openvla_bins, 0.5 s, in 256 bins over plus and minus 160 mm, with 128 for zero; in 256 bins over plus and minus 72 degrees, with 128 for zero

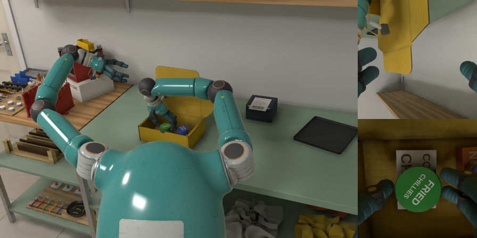R -59 27 1777, 28 66 70, 89 10 -45, 52, tips 0 -35 146, 12 33 147, -12 35 147. L -233 -202 1744, 91 29 30, -10 -56 82, 93, tips 0 58 146, 12 -52 147, -12 -52 147. Base. Camera 942, -7 -87 -49

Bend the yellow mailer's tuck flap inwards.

128 128 128 128 128 128 131 128 126 128 128 130 128 128 129 128 128 128 128 128 128 128 120 128 118 128 128 141 128 128 142 128 128 128 128
